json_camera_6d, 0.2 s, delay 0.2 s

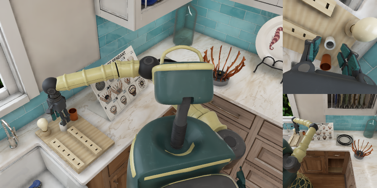R -435 134 1400, -1 75 67, -86 -35 38, 62. Base. Camera 1143, 1 -75 -66
{"arm": {"position": [-0.435, 0.134, 1.400], "rotation": [-0.517, 0.567, -0.641, -0.856, -0.349, 0.381], "gripper": 0.062}, "base": [0.000, 0.000, 0.000]}

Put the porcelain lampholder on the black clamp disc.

{"arm": {"position": [-0.436, 0.154, 1.420], "rotation": [-0.517, 0.568, -0.641, -0.856, -0.349, 0.381], "gripper": 0.062}, "base": [0.000, 0.000, 0.000]}
